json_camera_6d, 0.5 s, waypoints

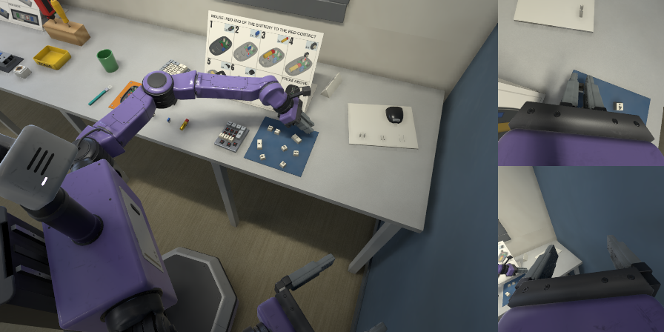R 139 180 435, 87 -41 27, 49 69 -53, 94. L 209 -136 1087, 70 48 53, -21 84 -49, 15. Camera 915, -6 -52 -85
{"right": {"position": [0.139, 0.180, 0.435], "rotation": [-0.031, -0.591, -0.806, 0.491, 0.694, -0.527], "gripper": 0.094}, "left": {"position": [0.209, -0.136, 1.087], "rotation": [0.682, -0.236, -0.692, -0.210, 0.844, -0.494], "gripper": 0.015}}

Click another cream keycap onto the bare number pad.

{"right": {"position": [0.139, 0.180, 0.435], "rotation": [-0.031, -0.591, -0.806, 0.490, 0.694, -0.527], "gripper": 0.094}, "left": {"position": [0.125, -0.142, 1.055], "rotation": [0.693, -0.466, -0.551, 0.150, 0.840, -0.522], "gripper": 0.009}}
